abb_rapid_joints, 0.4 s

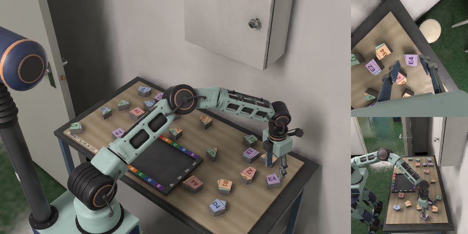R joints 5 65 -42 62 44 61 -23, 641 -282 917, 9 -4 -100, -39 -92 0, 64. Torso joints 408. Base. Camera -397 -697 2094, 57 50 -65, 64 -77 -3
MoveAbsJ [5.2,65.2,-41.8,61.6,43.6,61.4,-22.9], vmax, fine, tool0;
g_MoveTo 64.5;
Set_torso [407.7];
Set_base [0.0,0.0,0.0];

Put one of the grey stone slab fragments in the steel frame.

MoveAbsJ [5.4,65.6,-41.5,61.6,43.7,60.9,-23.1], vmax, fine, tool0;
Set_base [0.0,0.5,0.0];
